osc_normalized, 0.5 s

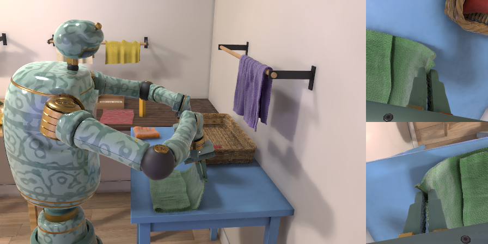R 527 -135 127, 26 1 -97, -97 0 -26, 6. L 531 110 126, 26 0 -97, 97 -1 26, 4. Base. Camera 263 -1225 715, 16 93 -33, 99 -15 4

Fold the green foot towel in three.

[-0.395, -0.012, -0.023, -0.005, -0.285, -0.010, 0.87, -0.396, -0.012, -0.021, -0.004, -0.281, -0.002, 1.00, 0.000, 0.000, 0.000]
